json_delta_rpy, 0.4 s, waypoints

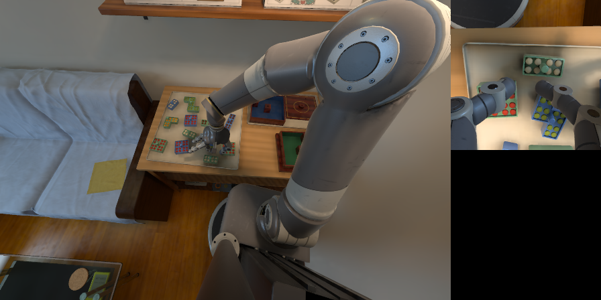R 314 295 123, -12 2 -99, -11 99 3, 24, tips 0 -25 176, 30 125 157, 0 22 178, -30 123 159. Base. Camera 1 172 788, 44 11 -89, 24 -97 0

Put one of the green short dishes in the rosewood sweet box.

{"arm": {"position": {"x": -7.6, "y": 38.2, "z": -34.7}, "rotation": {"roll": 1.1, "pitch": 1.6, "yaw": 5.3}, "thumb": {"thumb_x": 0.0, "thumb_y": 0.4, "thumb_z": 0.2}, "index": {"index_x": 0.0, "index_y": 0.0, "index_z": 0.2}, "middle": {"middle_x": 0.0, "middle_y": 0.0, "middle_z": -0.1}, "ring": {"ring_x": 0.0, "ring_y": 2.4, "ring_z": -1.6}}, "base": {"forward": 0.1, "left": 0.0, "turn_left": 0.1}}
